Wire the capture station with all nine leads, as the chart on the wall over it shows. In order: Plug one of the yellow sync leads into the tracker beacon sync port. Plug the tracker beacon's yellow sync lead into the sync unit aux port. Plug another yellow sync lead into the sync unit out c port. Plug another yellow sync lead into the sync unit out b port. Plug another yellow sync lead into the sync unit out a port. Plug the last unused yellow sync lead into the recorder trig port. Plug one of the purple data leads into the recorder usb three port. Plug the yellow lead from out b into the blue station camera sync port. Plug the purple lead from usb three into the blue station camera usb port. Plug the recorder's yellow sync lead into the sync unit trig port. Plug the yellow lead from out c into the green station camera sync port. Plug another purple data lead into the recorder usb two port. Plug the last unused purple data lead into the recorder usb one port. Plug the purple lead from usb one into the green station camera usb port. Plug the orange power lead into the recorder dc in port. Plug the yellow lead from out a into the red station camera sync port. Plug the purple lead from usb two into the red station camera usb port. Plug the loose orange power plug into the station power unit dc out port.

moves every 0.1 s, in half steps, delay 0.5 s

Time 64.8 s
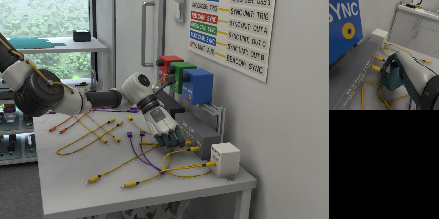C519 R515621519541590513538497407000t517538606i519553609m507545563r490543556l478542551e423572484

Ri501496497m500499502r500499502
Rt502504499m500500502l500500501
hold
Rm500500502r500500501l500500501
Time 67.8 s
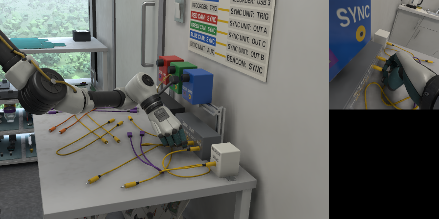C519 R517622520541590513537497407000t513541605i519555609m507545563r490543556l478542551e424572488

Rt503492502i498507499
Rt501497501i499506500m500500502r500500502l500500502
Rm500500501
R497496500t499501500i500499501
R493490499
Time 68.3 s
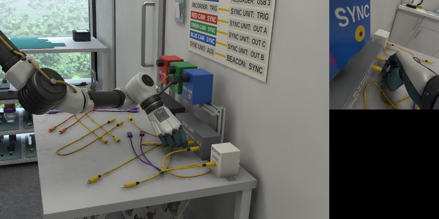C519 R518621520541590514538497407000t517537605i519557608m506544570r490540562l479539556e424572489

R486482498
R473472494
R459466488
R447466483
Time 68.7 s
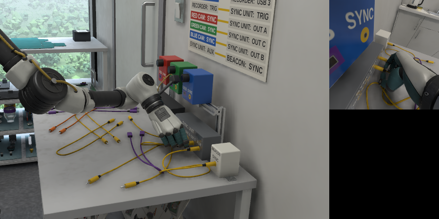C519 R518621521541590514538497407006t518532607i518563607m506544574r490540566l479539559e424572489

R440472479
R439478477
R442482480
R460488487
